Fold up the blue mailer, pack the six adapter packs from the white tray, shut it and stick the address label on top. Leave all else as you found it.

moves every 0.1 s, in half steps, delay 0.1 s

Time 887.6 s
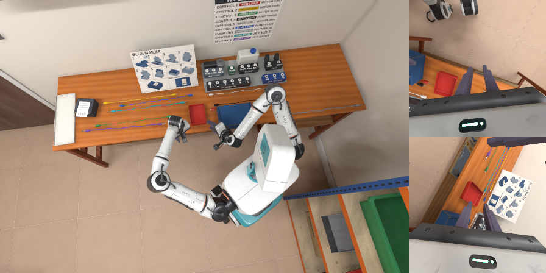C571 R501806372450564558459423549034e571718378 L460811347500600500424500435030e451733270

B500500575
B500500572
B500500568
B500500562
B500500555
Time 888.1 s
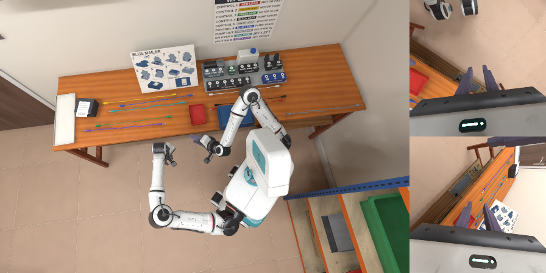C571 R478806350436564542447423536034e545718375 L445811314500600500445500417030e457733238

R501500502 L501500502 B500500548
B500500540
B500500531
B500500522
R501500502 L500500503 B500500513
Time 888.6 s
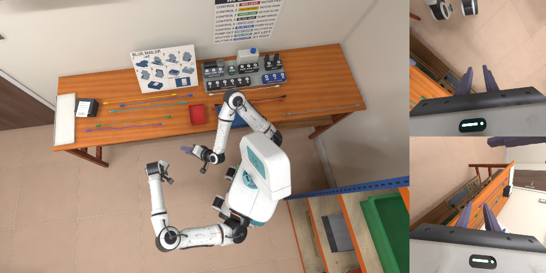C571 R468806334430564532442423527034e532718371 L442811294500600500459500409030e464733222

B501500505
B506500503
B514500506
B522500511
B530500515
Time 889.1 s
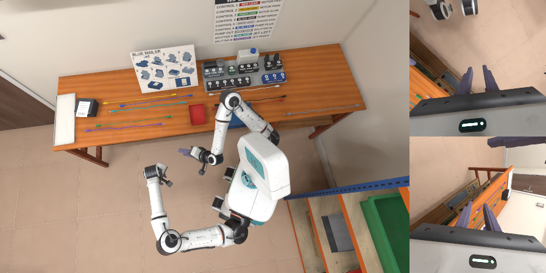C571 R465806333429564530441423525034e528718371 L439810293500600500461500408030e463733222

B537501519
B543501523
B549501526
B555501528
B560502530
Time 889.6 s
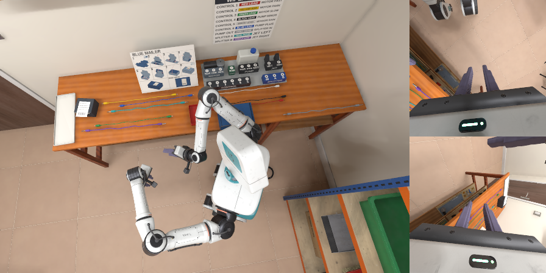C571 R438806333427564524439423520034e493718377 L416810290500600500469500405030e443733222

B564502532
B566502534
B568502536
L502500499 B569503536
B570503536
